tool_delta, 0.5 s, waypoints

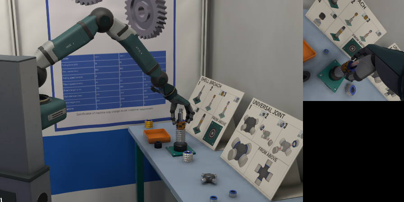R 129 597 1844, 0 100 -2, 91 0 41, 51, tips 15 14 124, 21 80 125, 4 81 125. Camera 746, 0 26 96, 100 1 0

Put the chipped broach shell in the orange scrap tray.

R500499504500500500493t500506500i500494500m500492500
